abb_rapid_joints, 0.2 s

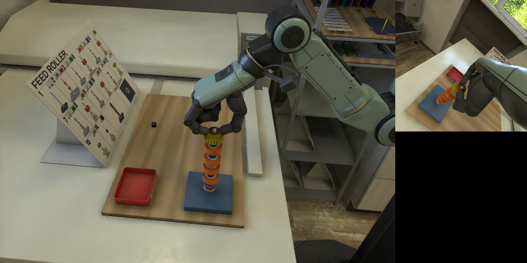R joints 3 8 123 1 -95 -1, 578 0 216, -1 0 -100, 100 -2 -1, 11, tips 22 34 128, 24 76 131, 8 53 82, -14 49 73. Torso joints 830. Base. Camera 659 532 663, -7 -77 -64, -100 6 3
MoveAbsJ [2.8,8.5,123.4,1.3,-95.3,-1.3], vmax, fine, tool0;
g_MoveTo 11.1;
Set_thumb [22.0,34.2,128.5];
Set_index [23.6,76.1,130.5];
Set_middle [8.4,52.7,81.5];
Set_ring [-13.6,48.8,72.6];
Set_torso [829.6];
Set_base [0.0,0.0,0.0];

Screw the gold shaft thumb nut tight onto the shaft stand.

MoveAbsJ [-4.2,8.7,123.0,-15.0,-97.4,18.5], vmax, fine, tool0;
g_MoveTo 0.0;
Set_thumb [23.0,37.9,126.9];
Set_index [24.7,69.8,127.6];
Set_middle [8.3,52.7,78.3];
Set_ring [-13.6,49.6,70.5];
